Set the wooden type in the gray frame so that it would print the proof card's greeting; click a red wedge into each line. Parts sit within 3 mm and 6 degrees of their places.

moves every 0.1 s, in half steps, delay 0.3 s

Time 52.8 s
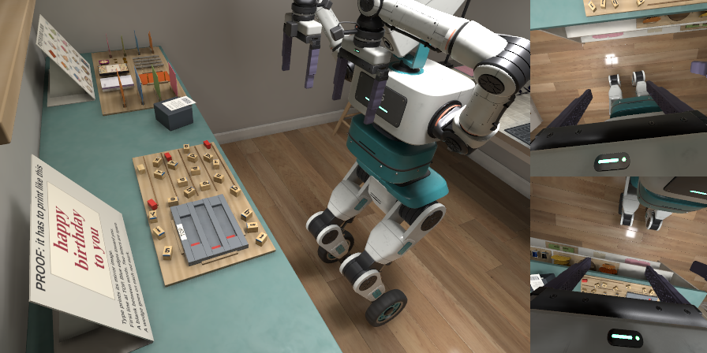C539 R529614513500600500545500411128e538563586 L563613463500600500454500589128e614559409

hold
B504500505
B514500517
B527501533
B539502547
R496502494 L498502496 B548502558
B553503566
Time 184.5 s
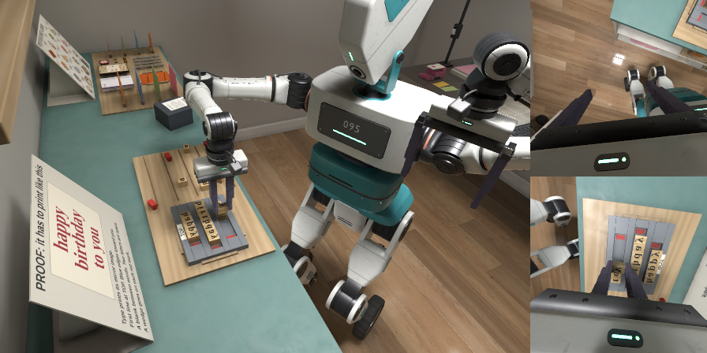C539 R479676428500600501408500461029e455618498 L592613385500600500423500564128e657581377

R498508500500498500500
hold
hold
R500512502
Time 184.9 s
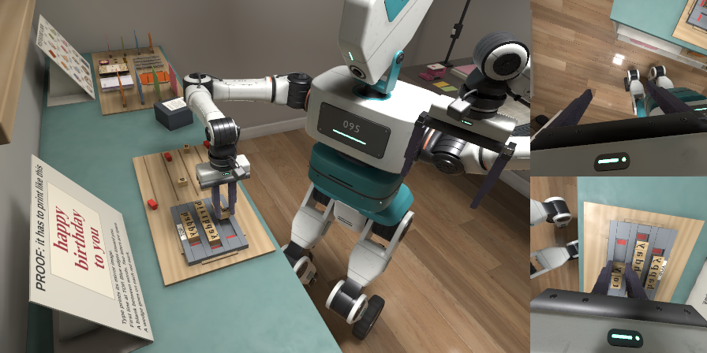C539 R480678427500600500408500460029e455620497 L592613385500600500423500564128e657581377

R498522502
R498526502
R500522502
R500518502
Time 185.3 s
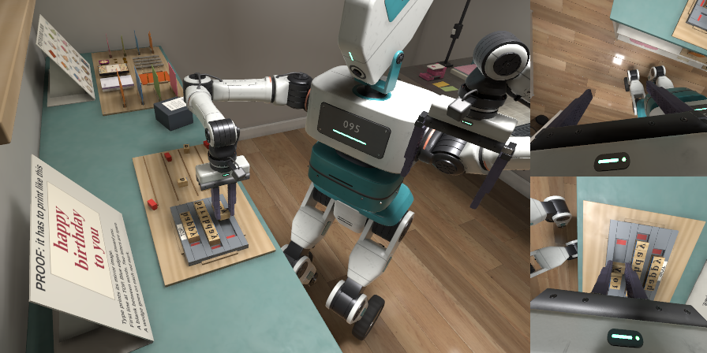C539 R480680427500600500409500459029e455620497 L592613385500600500423500564128e657581377

R500514500
R500508502
R498502504500498500510
R498500504500498500509
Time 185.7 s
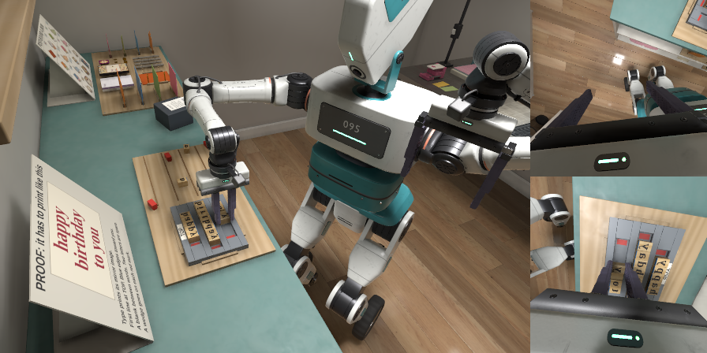C539 R479685427500600500409500459029e455622498 L592613385500600500423500564128e657581377

R498500502500500500500
hold
R500500500
hold
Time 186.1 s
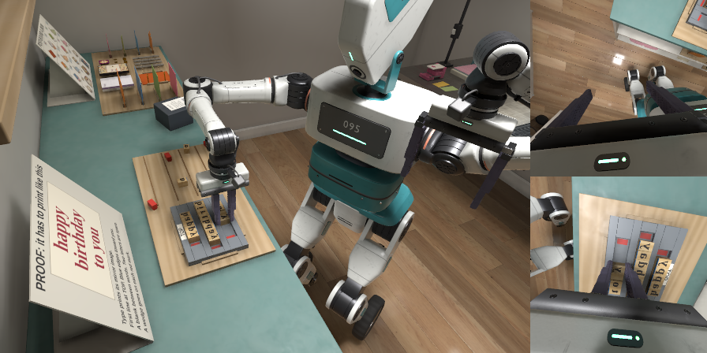C539 R479686428500600500409500459029e455623499 L592613385500600500423500564128e657581377

hold
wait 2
R500490500
R500478502
R495468510500496500500
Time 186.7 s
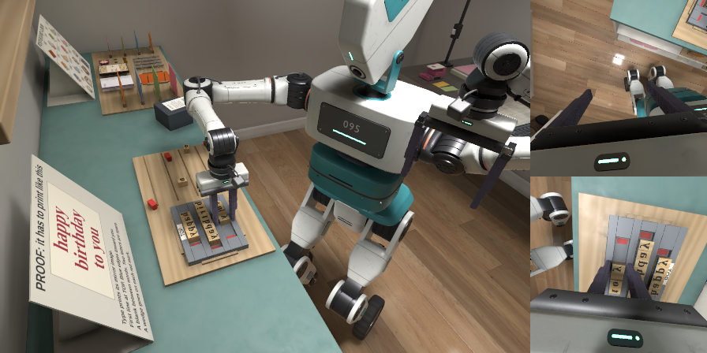C539 R479686428500600500409500459038e455623499 L592613385500600500423500564128e657581377

R489466523500490500500
R475472551500478500500
R464480578500466500503
R455492600500458500500
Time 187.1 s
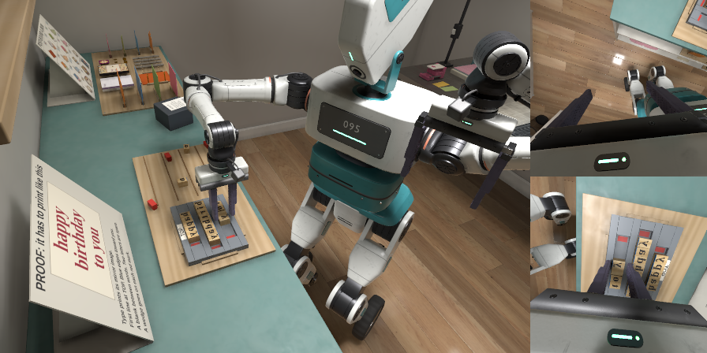C539 R479682429500600500409500458038e455621500 L592613385500600500423500564128e657581377

R450498608502454500500
R448500607502452500500
R448500607502452500504
R448500609502452500500
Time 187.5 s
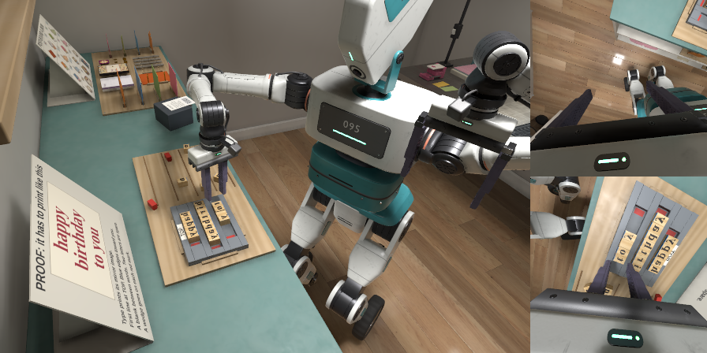C539 R470677448500600499425499434038e454621517 L592613385500600500423500564128e657581377

R450500610502452500500
R450502610502452500500
R448500609502452500500
R448500609502452500500
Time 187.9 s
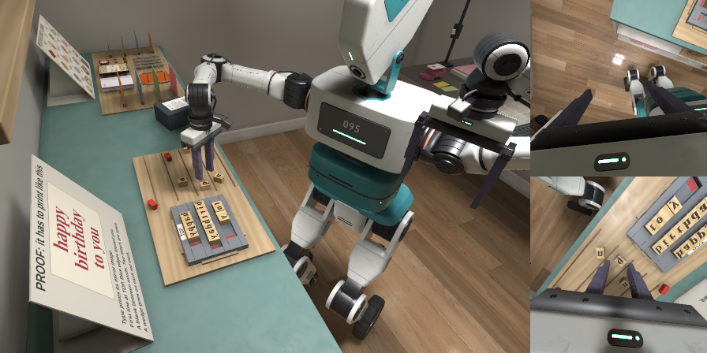C539 R459677471500600499453499412042e461622543 L592613385500600500423500564128e657581377

R448500607502452500500e557504565
R448502605502452500500e553510553 Le502496504
R453506602502454500500
R462514580502462502500
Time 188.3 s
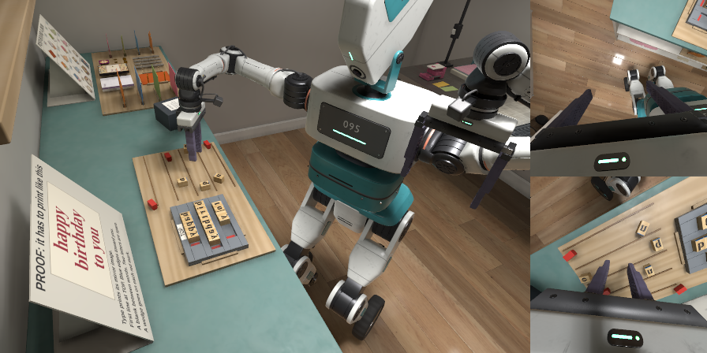C539 R448677496500600499487499401042e475622563 L592613385500600500423500564128e657581377

R471520557502474502500
R484518531502486500500
R495516512
R498514502
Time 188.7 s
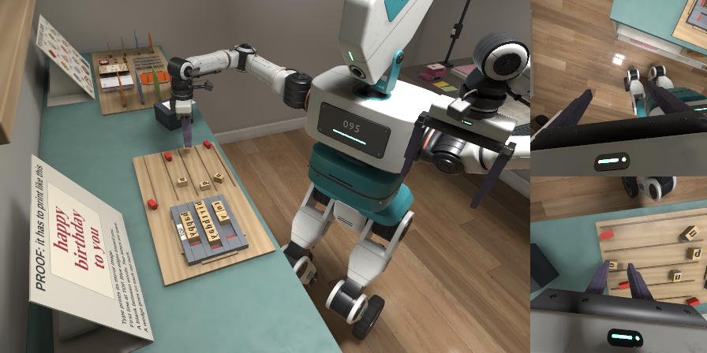C539 R439679515500600499518499402042e485623573 L592613385500600500423500564128e658581377

R500512498
R500508498
hold
hold
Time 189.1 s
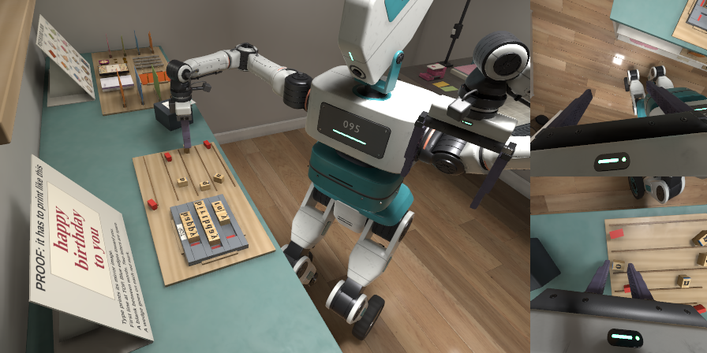C539 R438683518501600500521500402042e487623574 L592613385500600500423500564128e658581377

hold
R500518500
R500532500500500500460
R500522500500500500460
R498506500500500502460
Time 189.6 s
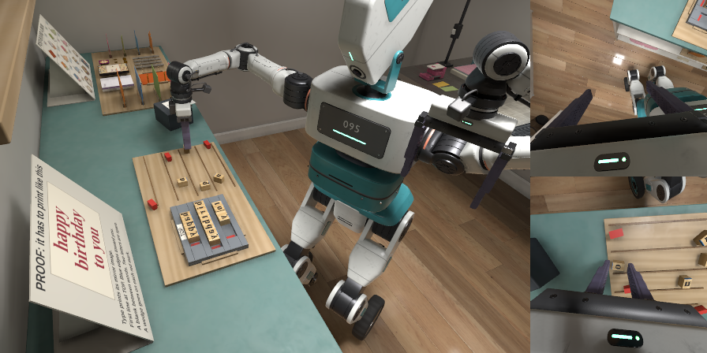C539 R438684518500600500521500402042e487622574 L592613385500600500423500564128e658581377

R500500500500500502469
R500498500
R500484500
R500468498
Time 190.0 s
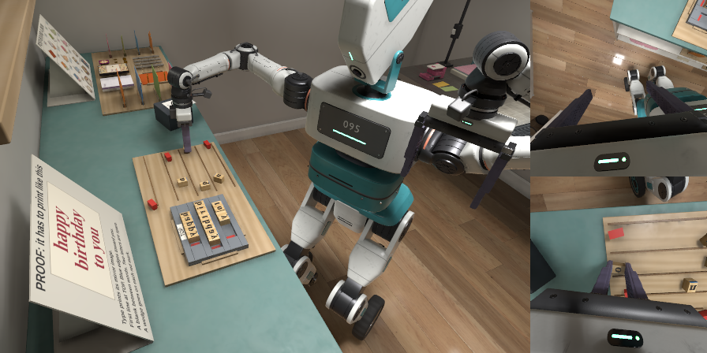C539 R438688518500600500521500402029e487622574 L592613385500600500423500564128e658581377

R505452488500504500500e490506495
R513444475500510498500e483508487
R527454445500522498500
R538472416500534500500
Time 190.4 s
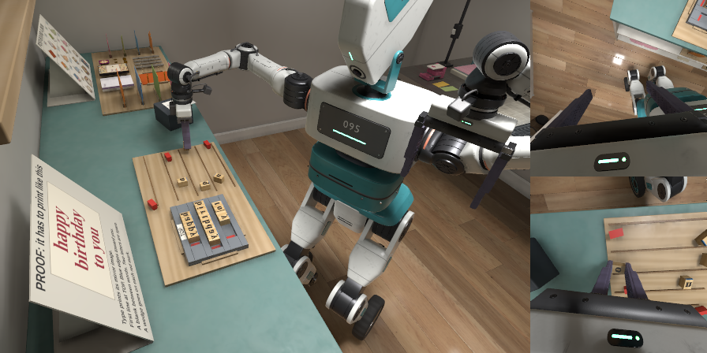C539 R438683518500600500521500402029e488622574 L592613385500600500423500564128e658581377

R547488396500542500500
R552496387500546498500
R556500385498548498500
R556502385498548500500
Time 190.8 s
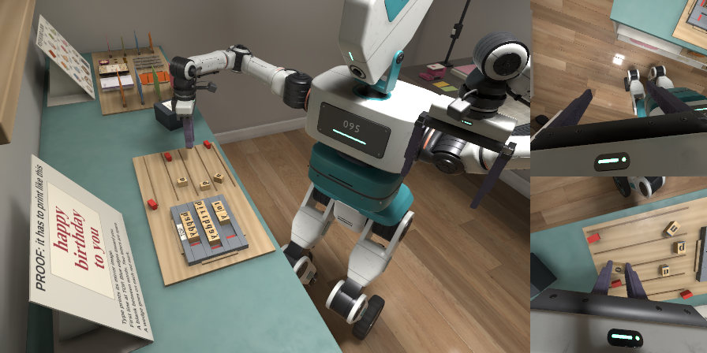C539 R444674504499600500501500400029e481622569 L592613385500600500423500564128e658581377

R554500385498550500500
R554500385498550500500e447494395
R554500385498548500500e454492387
R554500383498548500500e464488382
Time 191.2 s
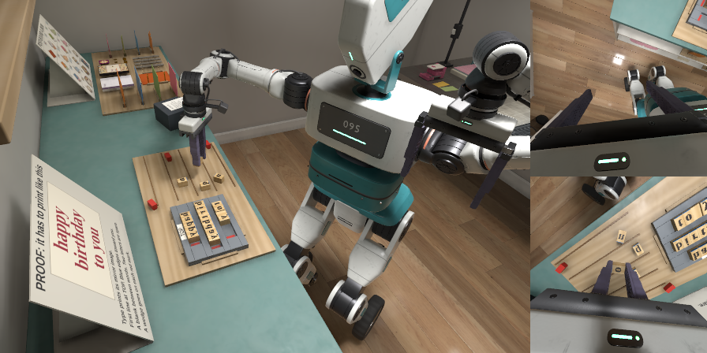C539 R456674478500600501466501406029e467622553 L592613385500600500423500564128e658581377

R554500383498548500500e474488379
R554498385498548500500e484494379
R554500387498548500500e496492378
R552506393498546500500
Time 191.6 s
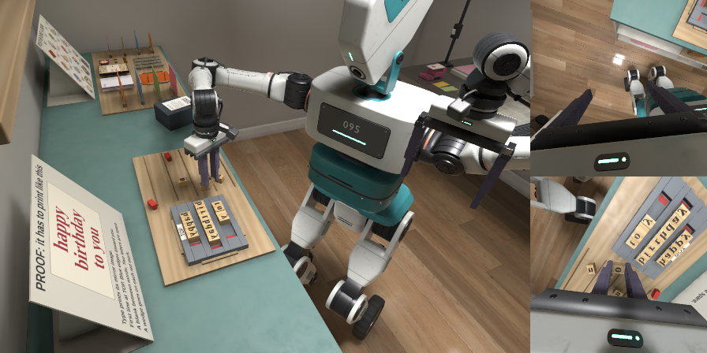C539 R466674456500600501438501422029e456620528 L592613385500600500423500564128e658581377

R541510412496536500500
R527512437496526500500
R514512469498516500500
R505512488
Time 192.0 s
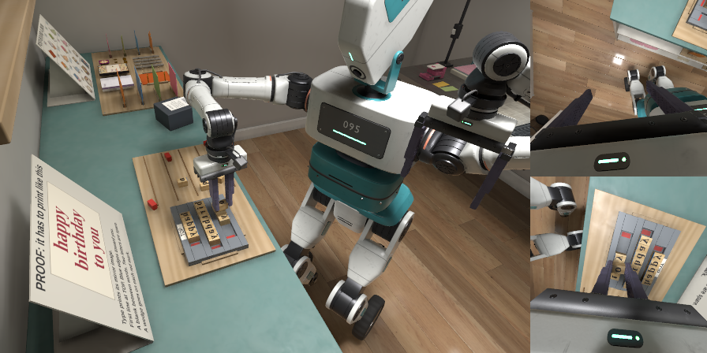C539 R479675428500600501413501451029e455618501 L592613385500600500423500564128e658581377

R498512498
R498512500
hold
hold
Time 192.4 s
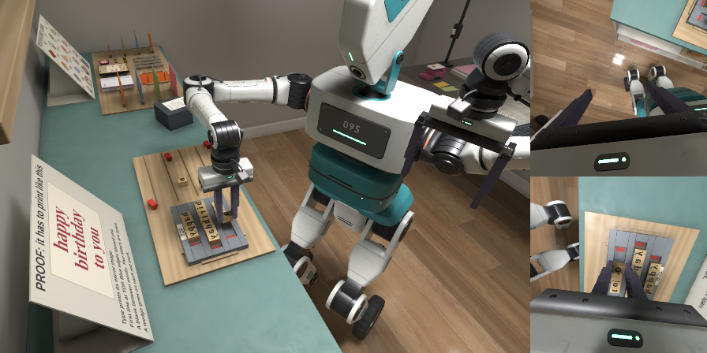C539 R482677422500600500409500460029e456619492 L592613385500600500423500564128e658581377

hold
R500512502
R500524502
R500526500
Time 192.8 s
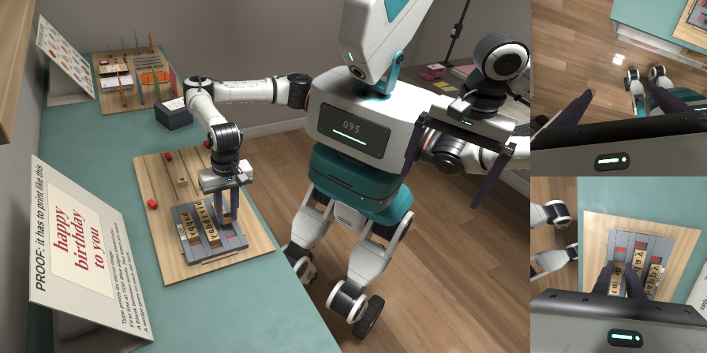C539 R482679422500600500409500459029e456620492 L592613385500600500423500564128e658581377

R500522500
R500518500
R498514502
R498508504
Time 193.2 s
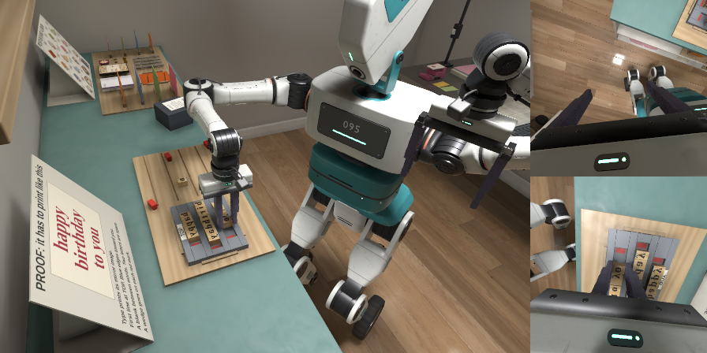C539 R482683422500600500409500459029e456621492 L592613385500600500423500564128e658581377

R498504504500500500510
R500502502500500500509
hold
hold
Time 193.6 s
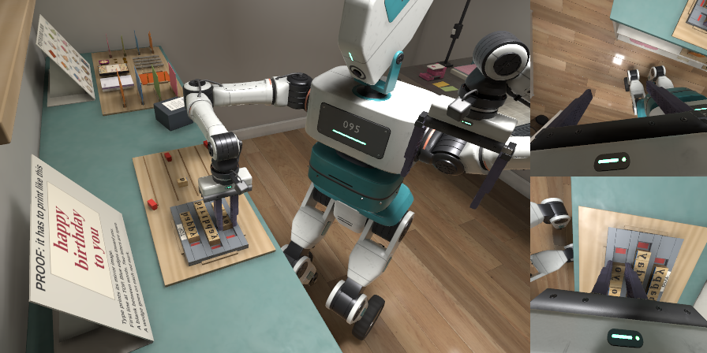C539 R481686423500600500409500459029e456623493 L592613385500600500423500564128e658581377

hold
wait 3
R500490500
R500478502500498500500
R498468506500492500500
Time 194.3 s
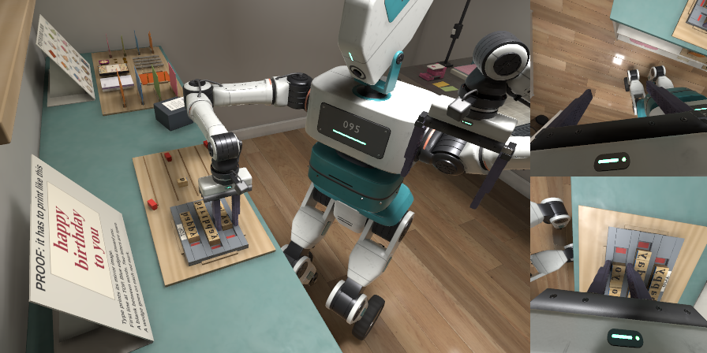C539 R481686423500600500409500459038e456623493 L592613385500600500423500564128e658581377

R495466516500480500500
R492472538500456500500
R489482558500432500503
R486492569500418500500
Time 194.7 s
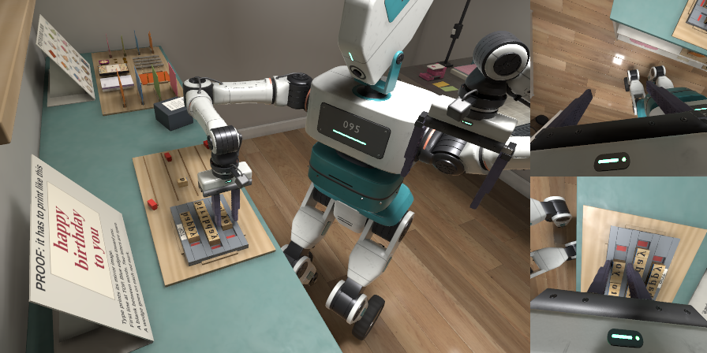C539 R481681424500600500411500455038e456621494 L592613385500600500423500564128e658581377

R484498575502410500500
R484500577502406500500e500500580
R484500577502406500500e504496580
R484500577502406500500
